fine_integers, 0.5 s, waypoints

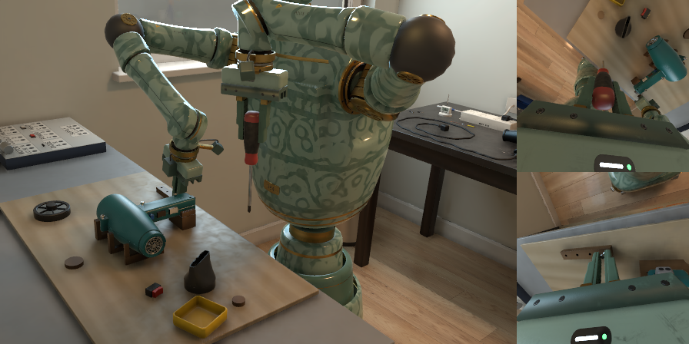R 340 -139 44, -4 -29 -96, -1 96 -29, 8. L 359 176 291, 0 0 -100, 50 -86 0, 29. Base. Camera 926 902 586, -58 -72 -37, -79 61 4
33978,-13931,4354,127,-30672,4569,814,35905,17605,29083,30316,8186,1,2876,0,0,0

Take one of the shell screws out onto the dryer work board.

33949,-13916,4319,136,-30683,4560,2314,35864,17665,29035,30315,8186,4,115,1,2,0
